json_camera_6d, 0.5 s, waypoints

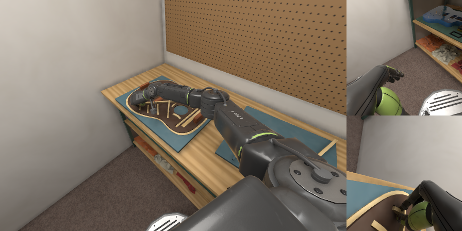R -208 -59 793, -13 23 96, -99 5 -15, 0, tips 15 34 125, 17 52 126, 6 44 65, -10 42 57, -22 41 52. L -254 515 419, 37 57 74, 59 47 -66, 96, tips 15 12 123, 21 -106 124, 4 -106 125, -13 -107 122, -28 -104 102. Base. Head -29 46. Camera 1433, 0 -70 -72
{"right": {"position": [-0.208, -0.059, 0.793], "rotation": [0.081, 0.971, -0.225, -0.988, 0.049, -0.145], "gripper": 0.000, "thumb": [0.015, 0.034, 0.125], "index": [0.017, 0.052, 0.126], "middle": [0.006, 0.044, 0.065], "ring": [-0.010, 0.042, 0.057], "little": [-0.022, 0.041, 0.052]}, "left": {"position": [-0.254, 0.515, 0.419], "rotation": [0.721, -0.675, 0.155, 0.585, 0.473, -0.659], "gripper": 0.096, "thumb": [0.015, 0.012, 0.123], "index": [0.021, -0.106, 0.124], "middle": [0.004, -0.106, 0.125], "ring": [-0.013, -0.107, 0.122], "little": [-0.028, -0.104, 0.102]}, "base": [0.000, 0.000, 0.000], "head": [-0.500, 0.798]}

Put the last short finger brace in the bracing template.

{"right": {"position": [-0.209, -0.059, 0.796], "rotation": [-0.032, 0.986, -0.161, -0.993, -0.050, -0.109], "gripper": 0.000, "thumb": [0.017, 0.044, 0.122], "index": [0.017, 0.049, 0.124], "middle": [0.006, 0.044, 0.065], "ring": [-0.010, 0.043, 0.057], "little": [-0.021, 0.041, 0.052]}, "left": {"position": [-0.254, 0.515, 0.419], "rotation": [0.721, -0.675, 0.156, 0.585, 0.473, -0.658], "gripper": 0.096, "thumb": [0.015, 0.012, 0.123], "index": [0.021, -0.106, 0.124], "middle": [0.004, -0.106, 0.125], "ring": [-0.013, -0.107, 0.122], "little": [-0.028, -0.104, 0.102]}, "base": [0.000, 0.000, 0.000], "head": [-0.498, 0.797]}
